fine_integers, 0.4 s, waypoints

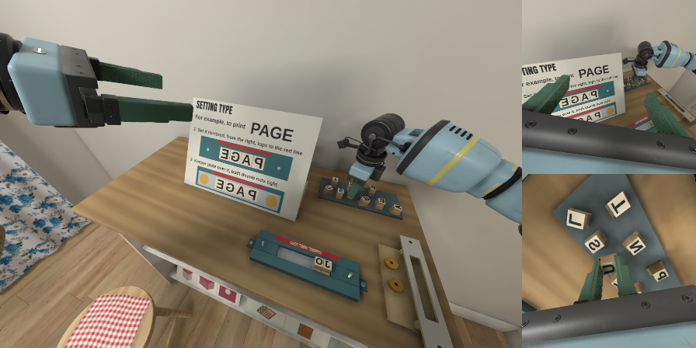R 603 -285 868, 0 -2 -100, 74 -67 2, 19. L 468 140 1196, 63 -71 -31, -77 -63 -11, 110. Base. Camera 214 2 1272, 75 2 -66, 2 -100 0
60258,-28529,86798,28529,12640,-109,1925,46783,14047,119627,19965,-10458,15191,11000,0,0,0

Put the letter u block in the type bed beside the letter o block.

57755,-26426,91136,25148,18439,-225,1523,46772,14028,119639,19965,-10458,15194,11000,3,20,-2
